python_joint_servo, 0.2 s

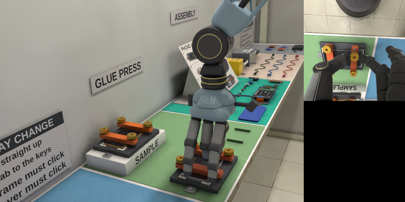R joints 4 14 25 130 -9 38 -82, 499 151 932, -1 0 -100, -34 94 1, 23, tips 0 -24 176, 30 95 176, 0 22 178, -30 94 176. Torso joints 433. Base. Camera 33 704 1334, 74 -58 -34, -63 -77 -7
arm.servo_j([0.068, 0.243, 0.437, 2.270, -0.158, 0.662, -1.437])
arm.gripper.move(0.023)
arm.move_thumb(0.000, -0.024, 0.176)
arm.move_index(0.030, 0.095, 0.176)
arm.move_middle(0.000, 0.022, 0.178)
arm.move_ring(-0.030, 0.094, 0.176)
torso.move(0.433)
base.move(0.000, 0.000, 0.000)

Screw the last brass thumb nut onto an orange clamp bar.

arm.servo_j([0.070, 0.242, 0.437, 2.282, -0.156, 0.651, -1.437])
arm.gripper.move(0.008)
arm.move_thumb(0.000, -0.019, 0.174)
arm.move_middle(0.000, 0.015, 0.175)
